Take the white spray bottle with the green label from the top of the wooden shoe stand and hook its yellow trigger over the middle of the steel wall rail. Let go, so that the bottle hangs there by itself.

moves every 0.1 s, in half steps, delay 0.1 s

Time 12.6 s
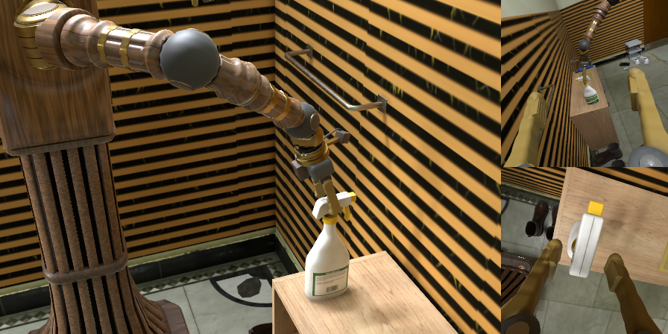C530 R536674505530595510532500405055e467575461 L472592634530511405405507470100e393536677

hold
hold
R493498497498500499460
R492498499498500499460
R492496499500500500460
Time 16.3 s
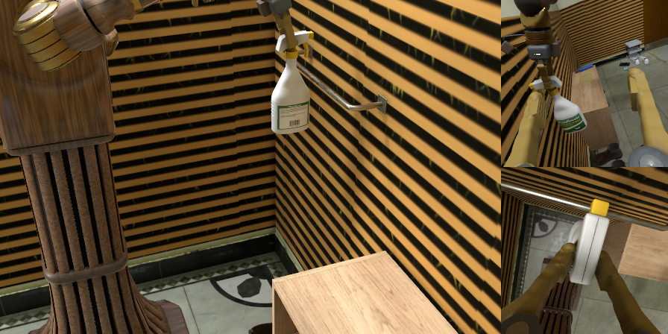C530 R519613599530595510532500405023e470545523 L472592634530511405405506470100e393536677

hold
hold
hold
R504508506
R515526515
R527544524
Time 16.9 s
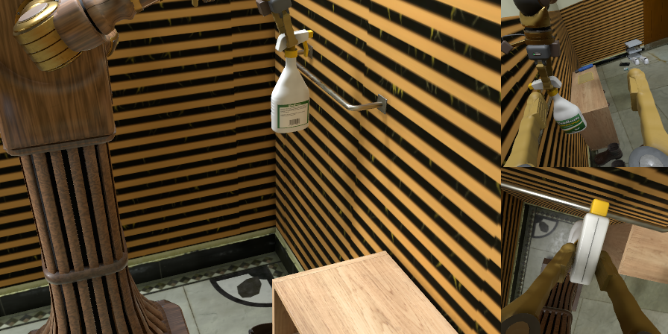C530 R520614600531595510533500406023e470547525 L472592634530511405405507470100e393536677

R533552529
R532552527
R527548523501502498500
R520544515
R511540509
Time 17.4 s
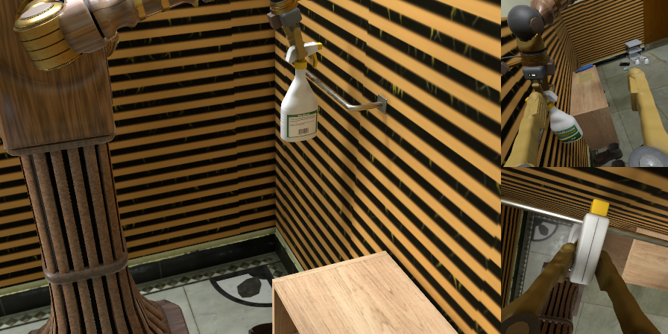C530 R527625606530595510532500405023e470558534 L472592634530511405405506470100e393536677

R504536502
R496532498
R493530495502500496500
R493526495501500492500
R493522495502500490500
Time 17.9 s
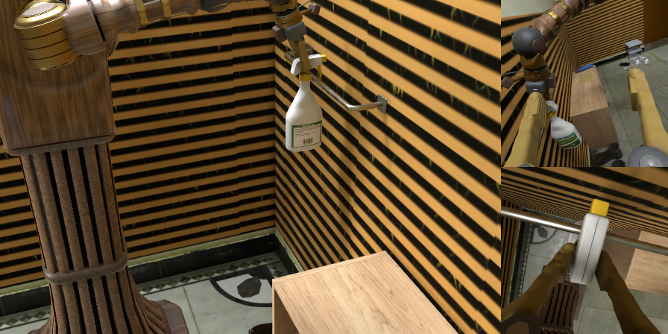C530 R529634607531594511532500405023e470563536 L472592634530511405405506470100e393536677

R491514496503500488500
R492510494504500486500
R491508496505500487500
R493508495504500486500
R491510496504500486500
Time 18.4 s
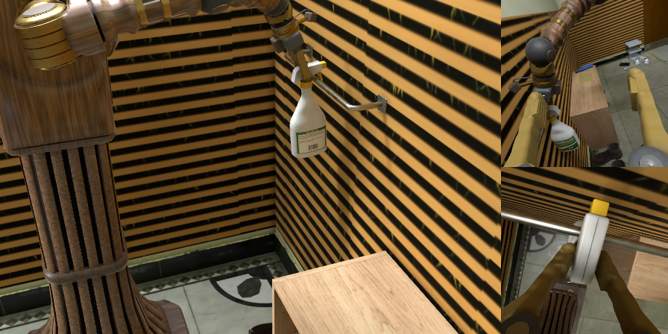C530 R530638607539591513532500405023e471563534 L472592634530511405405506470100e393536677

R493508497504500486500
R490508498505500489500
R491502496504500491500
hold
hold
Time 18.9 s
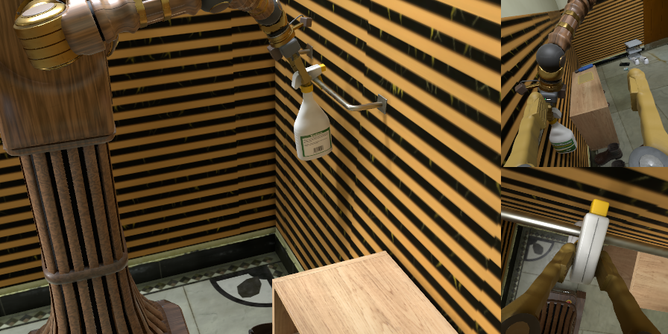C530 R530641607546588515532500405023e471562534 L472592634530511405405507470100e393536677

R493496497
hold
hold
R493500497500500500540
R493500497500500500540
R493500497500500500540
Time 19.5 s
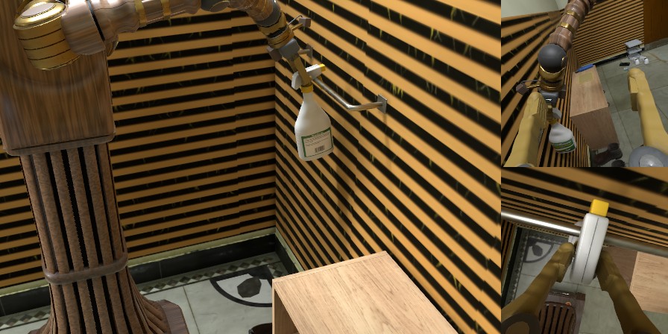C530 R529641607546587515532500405044e471562534 L472592634530511405405507470100e393536677

R493500497500500500526
hold
hold
R493494497
R485478494
R476460490
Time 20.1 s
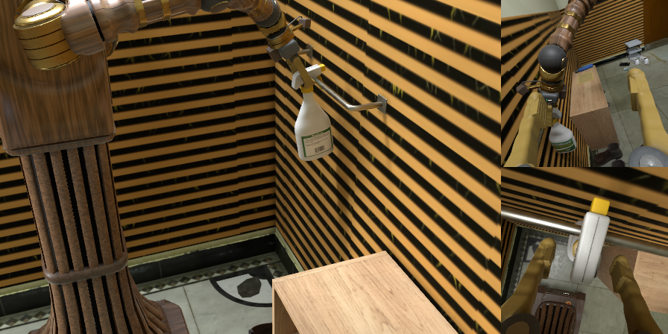C530 R529641607546588515532500405070e471561534 L472592634530511405405507470100e393537677

R461434485
R448418480499500502500
R433408469498498506500
R421410460498498510500
R416422451496498514500
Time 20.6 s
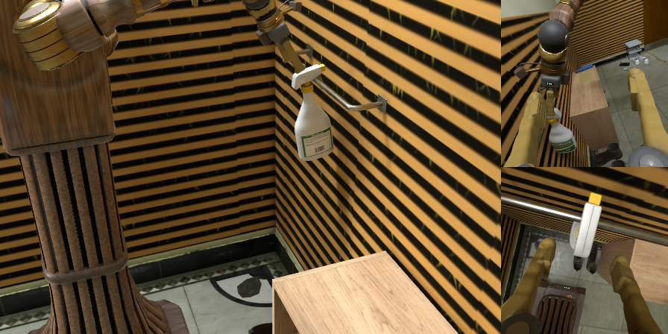C530 R520626603544588515533500405070e470548526 L472592634530511405405507470100e393537677

R419436450495500517500
R432452456494500515500
R449466467495500513500
R466480479
hold
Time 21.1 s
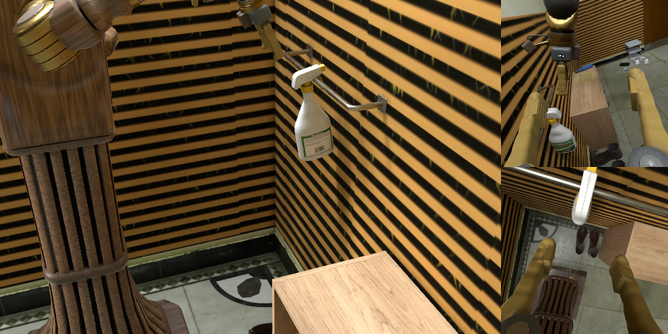C530 R508617596536592513533500406070e468539517 L472592634530511405405507470100e393537677

hold
hold
R496498498
hold
hold
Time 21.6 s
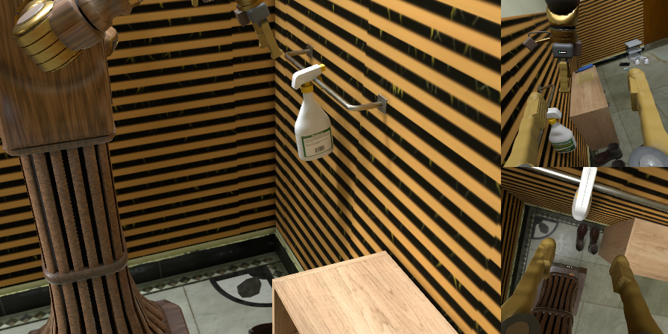C530 R507616595535593512533500405070e468539517 L472592634530511405405507470100e393537677

hold
hold
hold
hold
hold
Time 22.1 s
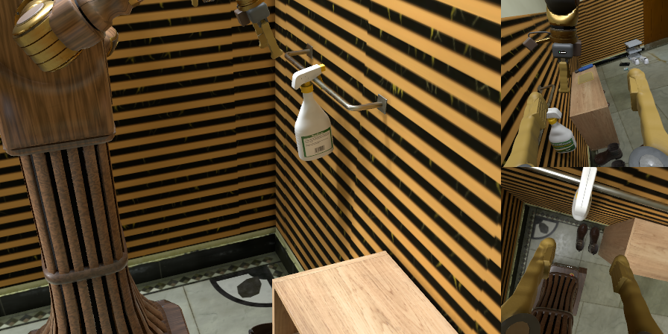C530 R507616595535593512533500405070e468539517 L472592634530511405405507470100e393536677

done
